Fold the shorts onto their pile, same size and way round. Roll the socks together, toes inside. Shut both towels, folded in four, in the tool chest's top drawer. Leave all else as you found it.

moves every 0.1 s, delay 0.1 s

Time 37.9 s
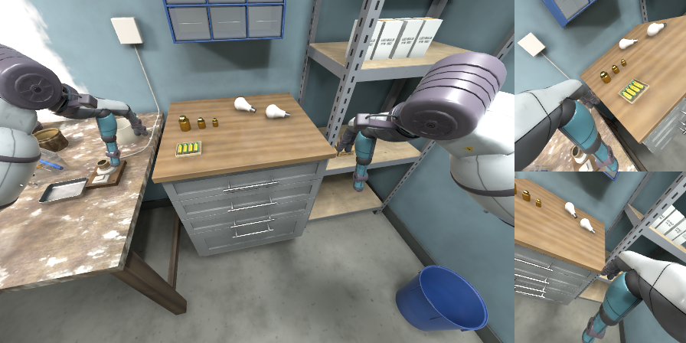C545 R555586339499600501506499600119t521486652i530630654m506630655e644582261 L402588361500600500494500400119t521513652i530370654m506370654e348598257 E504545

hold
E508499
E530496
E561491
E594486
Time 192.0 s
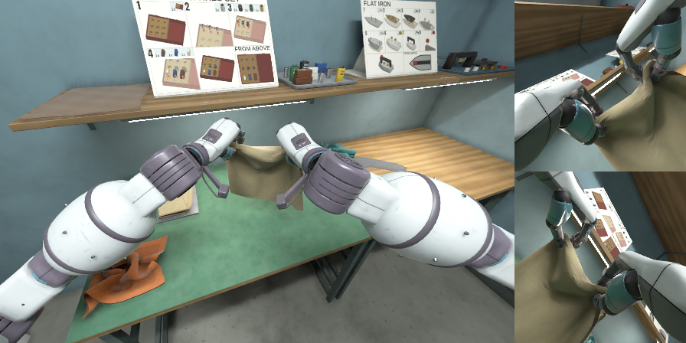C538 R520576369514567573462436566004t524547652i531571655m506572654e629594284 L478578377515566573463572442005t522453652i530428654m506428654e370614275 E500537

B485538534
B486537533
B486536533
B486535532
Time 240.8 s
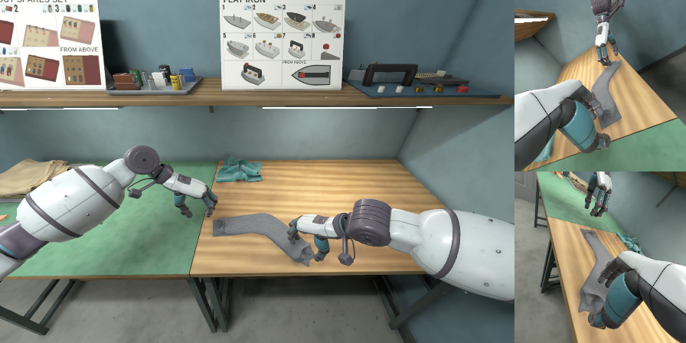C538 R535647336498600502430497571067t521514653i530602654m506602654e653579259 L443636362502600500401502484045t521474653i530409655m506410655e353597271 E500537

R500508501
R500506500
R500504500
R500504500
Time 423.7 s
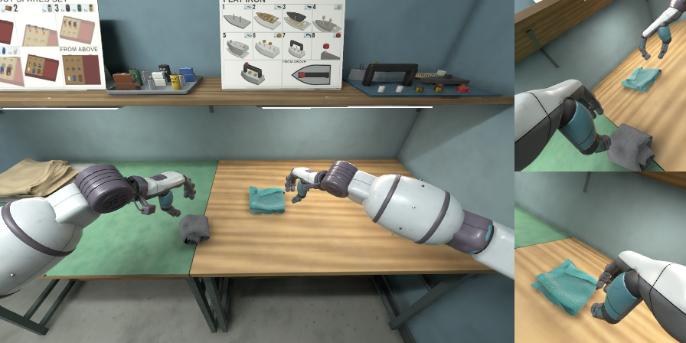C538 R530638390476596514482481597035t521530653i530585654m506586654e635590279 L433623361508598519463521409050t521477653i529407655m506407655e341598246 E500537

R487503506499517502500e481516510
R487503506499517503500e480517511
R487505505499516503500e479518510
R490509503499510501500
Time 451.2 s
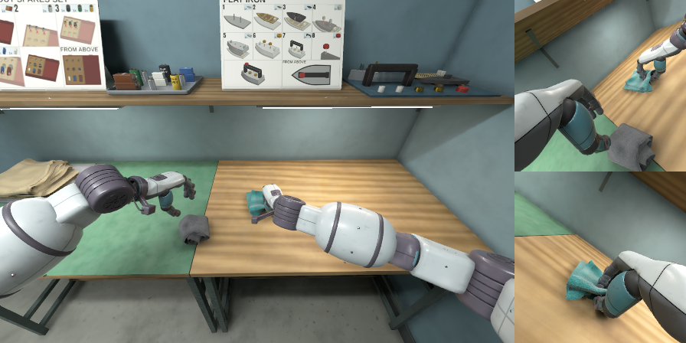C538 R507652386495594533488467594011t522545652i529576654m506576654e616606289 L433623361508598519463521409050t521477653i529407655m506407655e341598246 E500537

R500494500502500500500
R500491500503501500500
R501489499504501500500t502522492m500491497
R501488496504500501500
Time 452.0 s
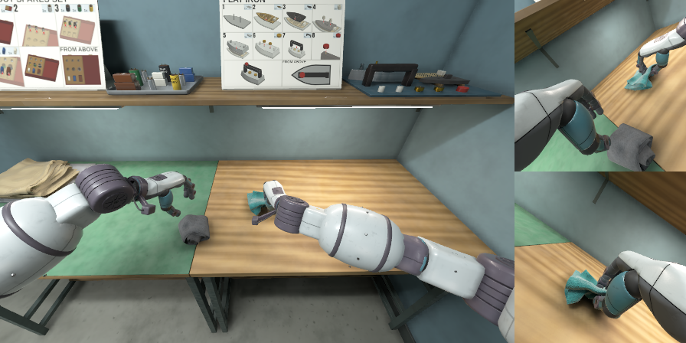C538 R508642384495591542489458590009t523546652i529576654m505575655e619605286 L433623361508598519463521409050t521477653i529407655m506407655e341598246 E500537

R501488494504500501500t502522492e505500496
hold
R500498499
hold
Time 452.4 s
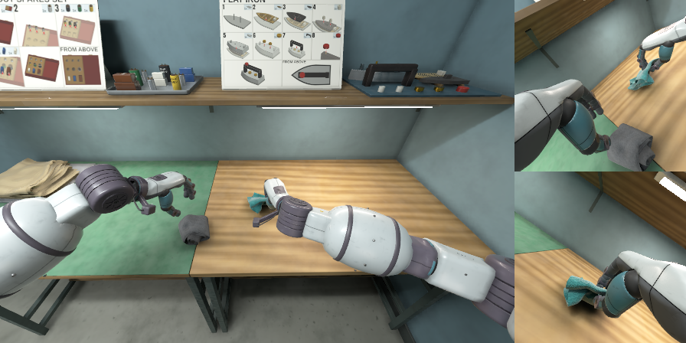C538 R508638382494588546490453588009t523546652i530575655m506575655e620605285 L433623361508598519463521409050t521477653i529407655m506407655e341598246 E500537

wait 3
R500501500
R499501500
hold
hold
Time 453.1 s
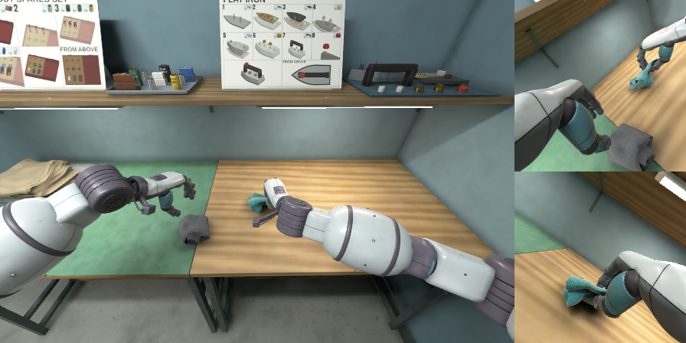C538 R508638382494589546490453588009t523546652i530575655m506575655e620605285 L433623361508598519463521409050t521477653i529407655m506407655e341598246 E500537

hold
R503491495501500500500 L500495498501499500500
R506483489502500500500 L500491496503498499500
R507479486502500500500 L500488495503499499500
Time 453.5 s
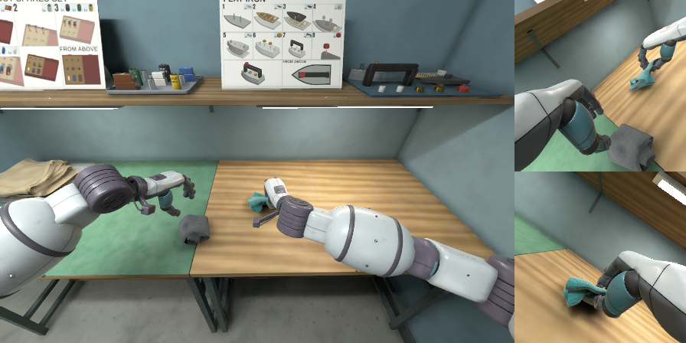C538 R509636380494588547490453587009t523546652i530575655m506575655e621605285 L433622361508598520464522409050t521477653i529407655m506407655e341598245 E500537

R506480485502500500500e510491496 L500488495503499499500
R506480487 L500489496503498499500
R506481487501500500500 L500490496503498499500
R510480487 L501490496503498499500
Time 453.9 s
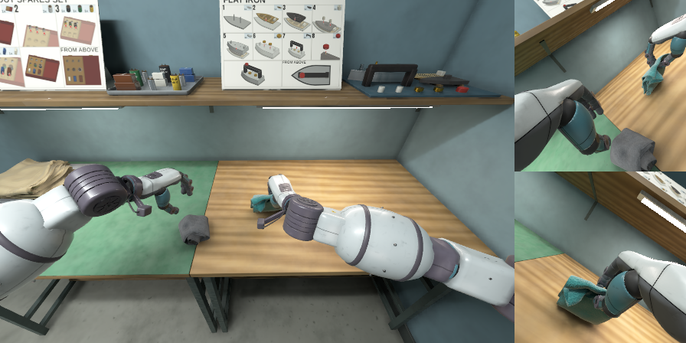C538 R512627374494587549489451586009t523546652i530576655m506575655e626601283 L433617359509596525467527410050t521477653i529407655m506407655e340597243 E500537

R512479486501499500500 L503489495503499499500
R513479485500498500500e518484492 L504488495503499499500
R514479485e518482492 L504489495504498499500e497497497
R514478485500499500500 L504489495504498499500e498497497
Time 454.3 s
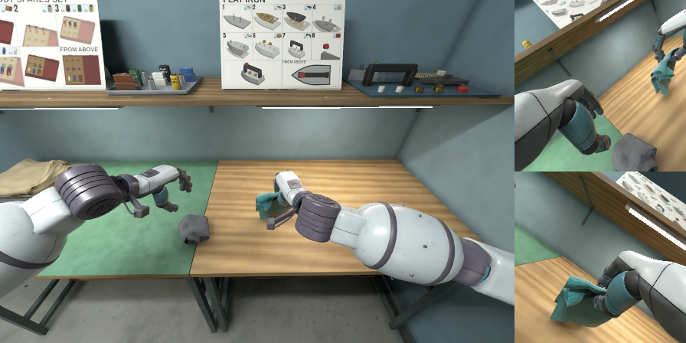C538 R517618368493587549488450586009t523546652i530576655m506575655e632596279 L434612358510595530469532410050t521477653i529407655m506407655e339596241 E500537

R514479485500498500500 L503489495503499499500e499500497
R517481484499497500500 L504489495504499499500e500502497
R521482484498497500500t501522492 L505489494504498498500
R523482484498497500500 L506489493504497498500
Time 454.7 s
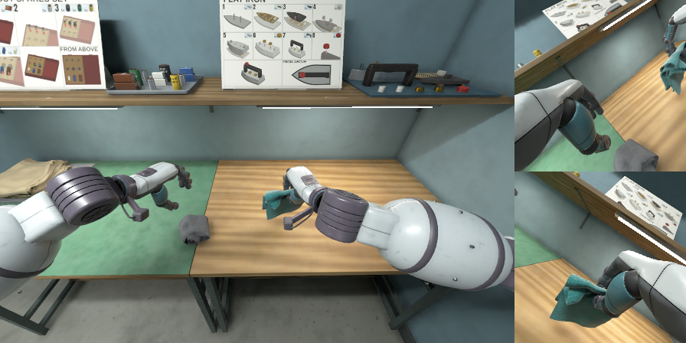C538 R524609361492587548485451586009t523546652i530576655m506575655e640589274 L436607355511593536472538412050t521477653i529407655m506407655e338596240 E500537

R522484485498497500500i500481493 L506490493504497499500
R514490490m500490496
R504496497499499500500 L500498500501500500500
hold
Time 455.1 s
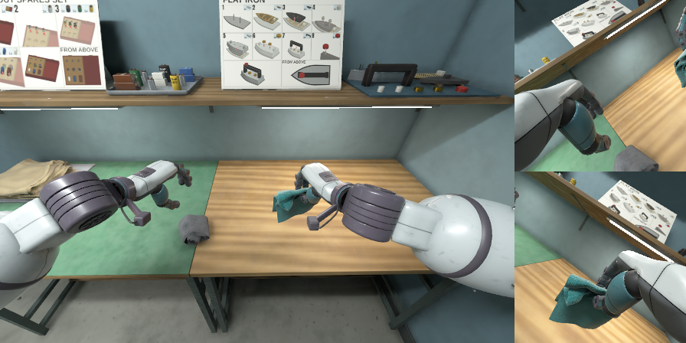C538 R531604356490588546482453586009t524546652i530575655m506574655e649580266 L438603354512591541475542413050t521477653i529407655m506407655e339598239 E500537

Rt501523491
hold
hold
R501500499 L501499499
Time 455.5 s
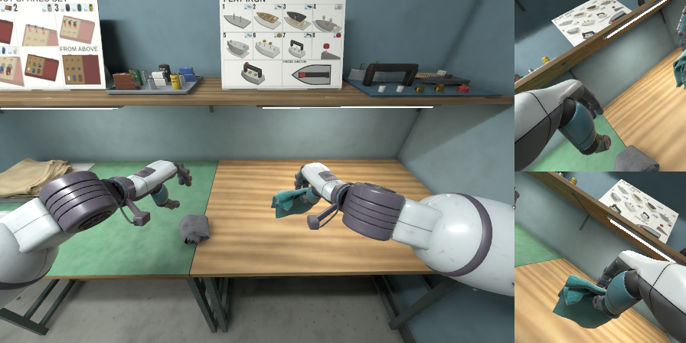C538 R531604356490588546482453587009t524546652i530575655m505574655e649580266 L438603354512591541475542413050t521477653i529407655m506407655e339598238 E500537

R501500500 L501500499
L501500499
hold
hold
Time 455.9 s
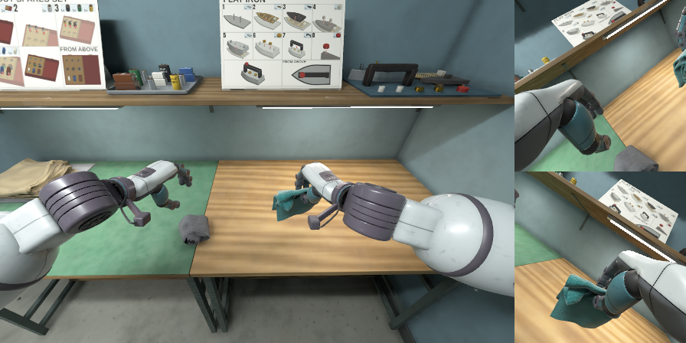C538 R531604356490588546482453587009t524546652i530575655m505574655e649580265 L438603353512591541475542413050t521477653i529407655m506407655e339598238 E500537

hold
hold
hold
hold
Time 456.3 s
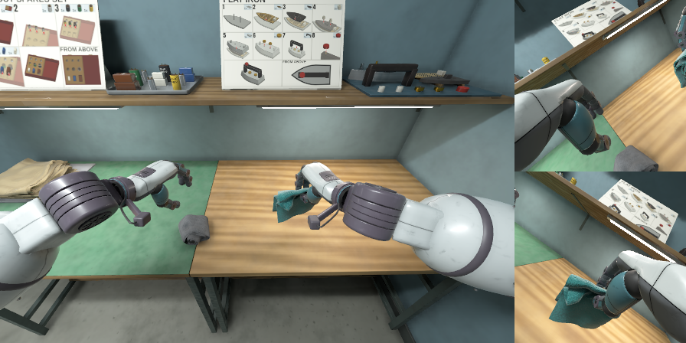C538 R531604356490588546482453587009t524546652i530575655m505574655e649580265 L438603353512591541475542413050t521477653i529407655m506407655e339598239 E500537

hold
hold
hold
B501501503
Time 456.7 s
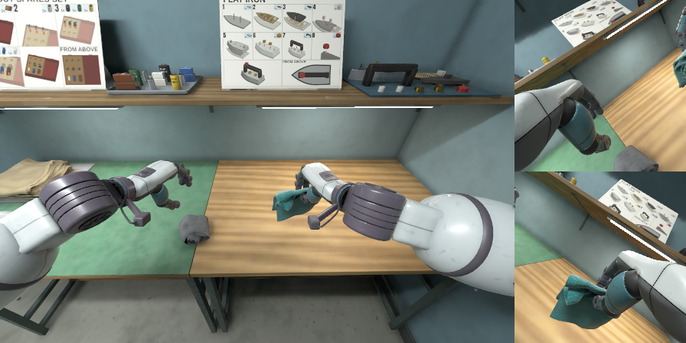C538 R531604356490588546482453587009t524546652i530575655m505574655e649580265 L438603353512591541475542413050t521477653i529407655m506407655e339598239 E500537

B502504509
B504507517
B506511524
B508514530
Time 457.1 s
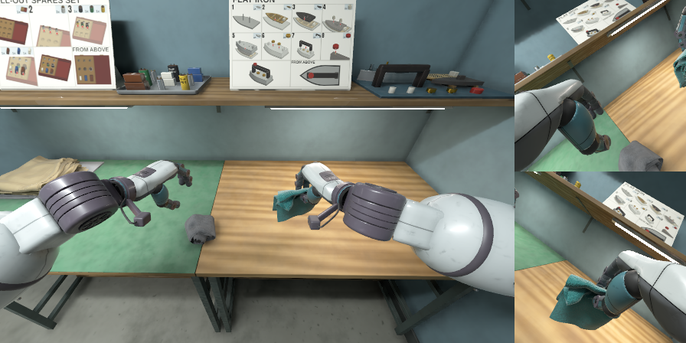C538 R531604356490588546482453586009t524546652i530575655m505574655e650580264 L438603353512591541475542413050t521477653i529407655m506407655e339598240 E500537

B509516535
B511519541
B512522548
B513524554
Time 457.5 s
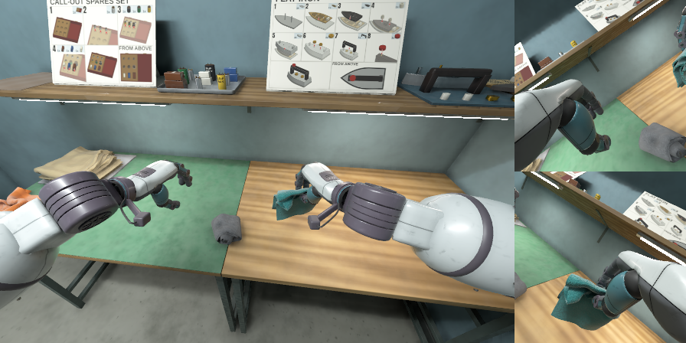C538 R531604356490588546482453587008t525546652i530575655m505573654e651580262 L438603353512591541475542413050t521477653i529407655m506407655e340598241 E500537

B514526558
B515529563
B516531567
B517533571
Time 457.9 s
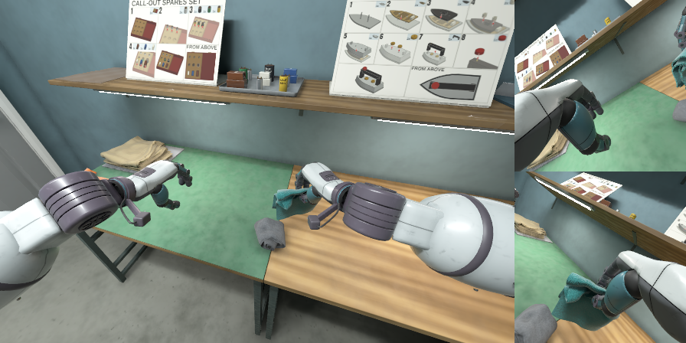C538 R531604356490588546482453587008t526546652i530575655m505573654e652580260 L438603353512591541475542413050t521477653i529407655m506407655e341598242 E500537

B517534575
B518535578
B518537580
B519538582
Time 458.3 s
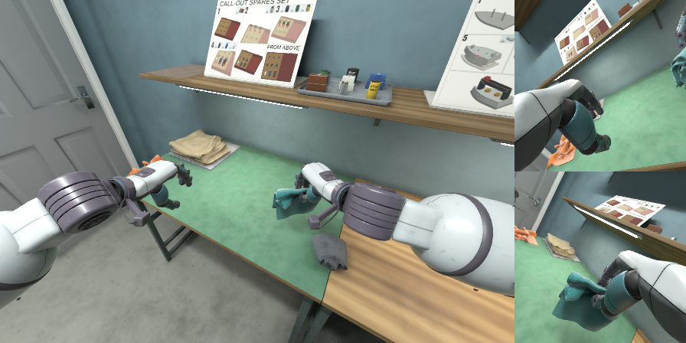C538 R531604356490588545482453587007t527546652i530575655m505572654e653580259 L438603353512591540475542413050t521477653i529407655m506407655e342598242 E500537

B519538583
Ri499481493 B519539584
B519539585
B520539584
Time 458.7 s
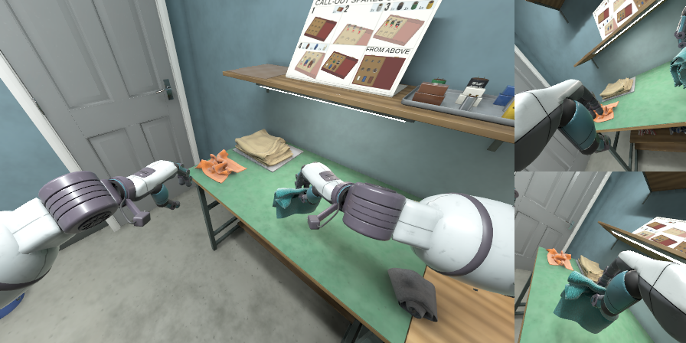C538 R531604356490588545482453587007t528546652i530575655m505571653e653580259 L438603353512591540475542413050t521477653i529407655m506407655e342597242 E500537

B519538583
B519537582
B518536580
B518536578
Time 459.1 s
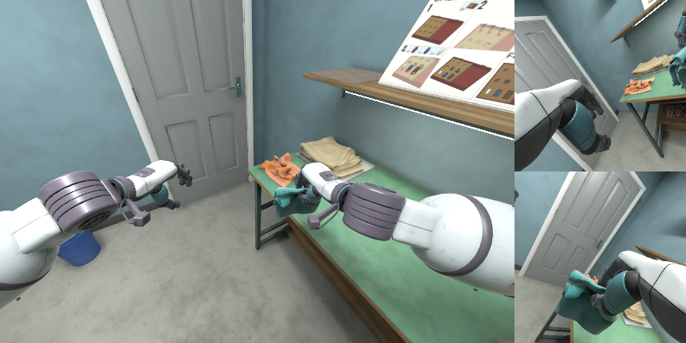C538 R531604356490589545482453587006t530546652i529575655m505570653e649580265 L438603353512591540475542413050t521477653i529407655m506407655e339597238 E500537

B518535575
Rt495523491 B517533571
B516530567
B515528563
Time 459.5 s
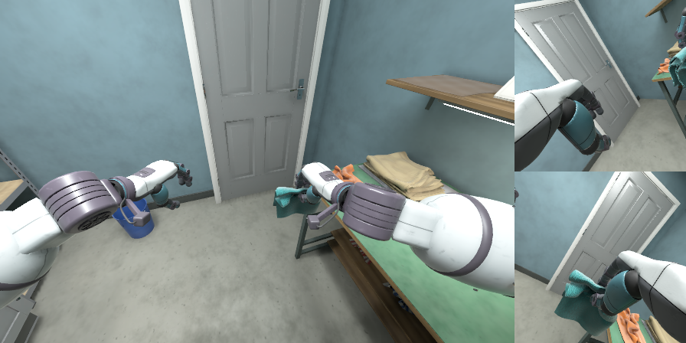C538 R531604356490589545482453587005t530547652i529575655m505570653e653580260 L438603353512591540475542413050t521477653i529407655m506407655e342597241 E500537

Rm501494498 B514526558
B513524553
Ri500480493 B511522548
Rt494523491 B510519542
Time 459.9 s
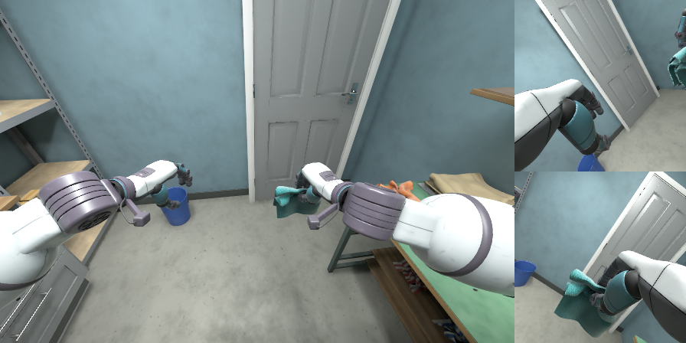C538 R531604356490588546482453587005t531547652i529575655m506568653e652580262 L438603353512591540475542413050t521477653i529407655m506407655e341598240 E500537

B509516536
B508513529
B506510523
Rm500495498 B504507516
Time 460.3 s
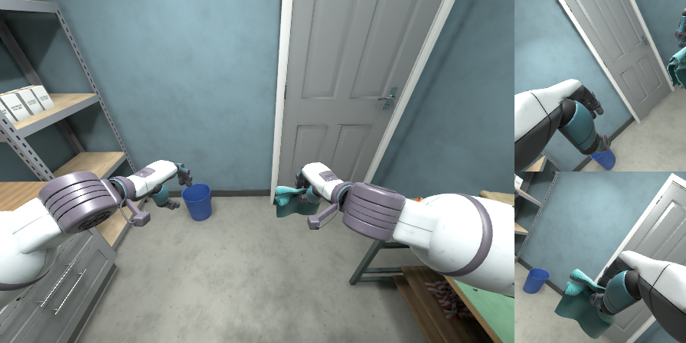C538 R531604356490588546482453587004t532547652i529575655m506568653e651580264 L438603353512591541475542413050t521477653i529407655m506407655e340598239 E500537

Rt493524491 B502504509
B501501504
Ri500480493 B503498505
Ri500479492 B507495510
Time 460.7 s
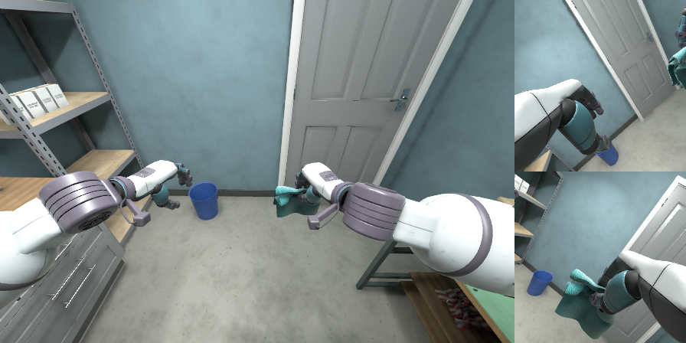C538 R531604356490588546482453587004t532547653i529575655m506568653e649580265 L438603353512591541475542413050t521477653i529407655m506407655e339598239 E500537

Rm501494497 B512492517
R500501502t493524490 B516489525
B521487532
Rm500495498 B525484537
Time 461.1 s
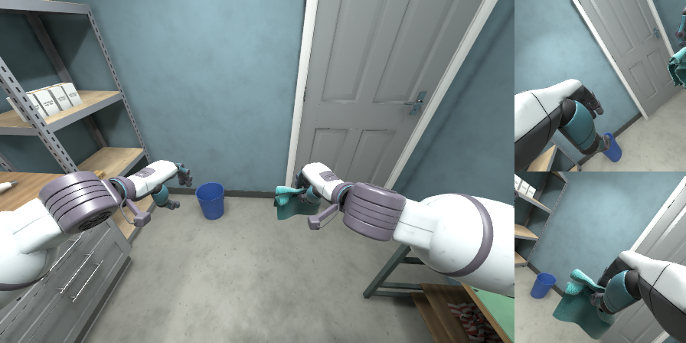C538 R531604356490588546482453586004t532547653i529575655m506567653e649580262 L438603353512591541475542413050t521477653i529407655m506407655e339598240 E500537

B528481543
B532479549
B536477554
B540475559
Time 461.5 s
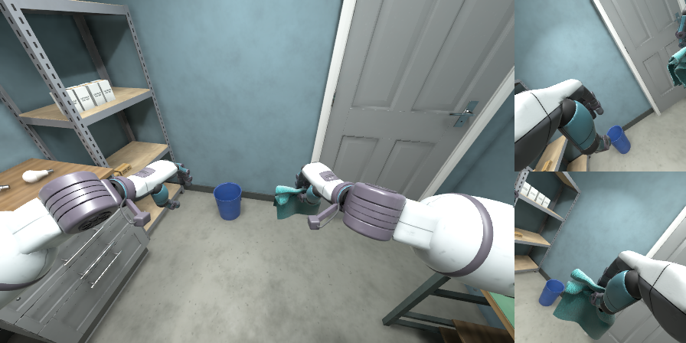C538 R531604356490588546482453586003t533547653i529575655m506567653e649580261 L438603353512591541475542413050t521477653i529407655m506407655e338598240 E500537

B543473564
B545472569
B548471572
B550469575
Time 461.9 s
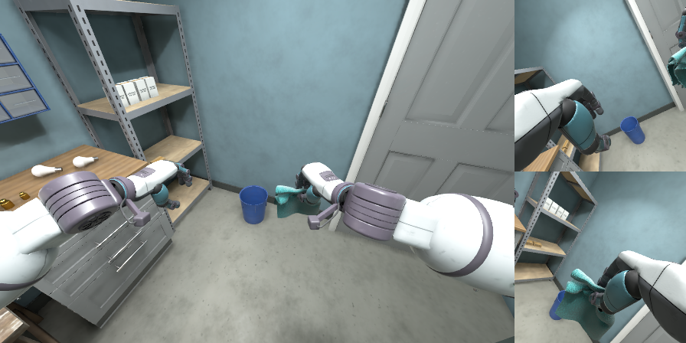C538 R531604356490588546482453587003t533547653i529574655m506566652e649580259 L438603353512591541475542413050t521477653i529407655m506407655e338598241 E500537

B552468578
B554467581
B556466582
B556466583
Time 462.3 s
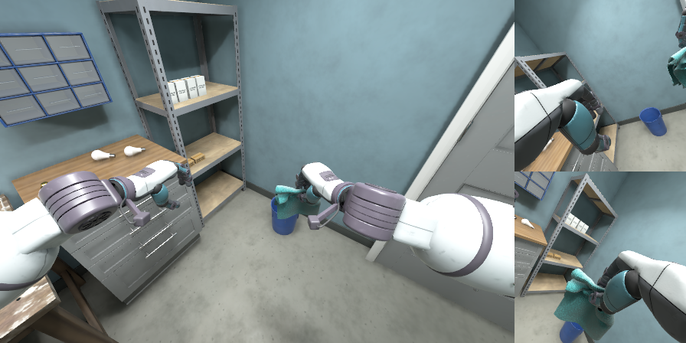C538 R531604356490588546482453586002t534548652i529574655m506566652e649580258 L438603353512591541475542413050t521477653i529407655m506407655e338598241 E500537

B557466584
B557466585
B556466584
B556467583
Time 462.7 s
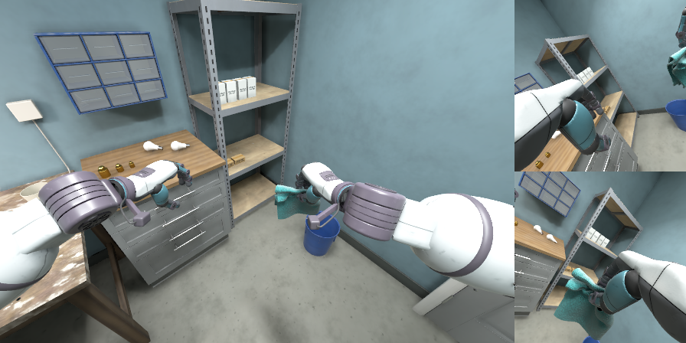C538 R531604356490588546482453587002t534548652i529574655m506565652e649580257 L438603353512591541475542413050t521477653i529407655m506407655e338598241 E500537

B555467581
B553467579
B551468577
B549470574
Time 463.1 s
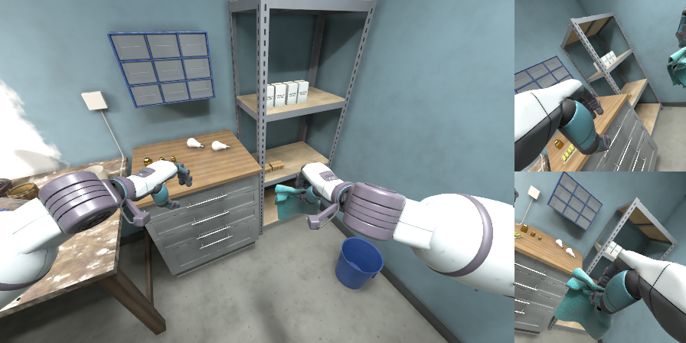C538 R531604356490588546482453587001t535548652i529574655m506565652e649580258 L438603353512591540475542413050t521477653i529407655m506407655e338598240 E500537

B547471570
B544473566
B541474562
B538476557
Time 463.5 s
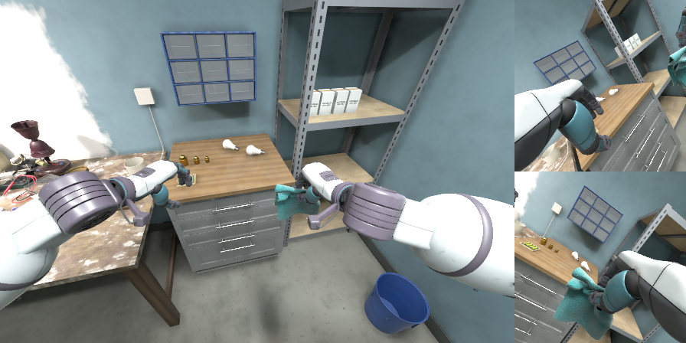C538 R531604356490588546482453587001t535548652i529574655m506565652e649580259 L438603353512591540475542413050t521477653i529407655m506407655e338598240 E500537

B534478551
B530480546
B526483540
B522486534
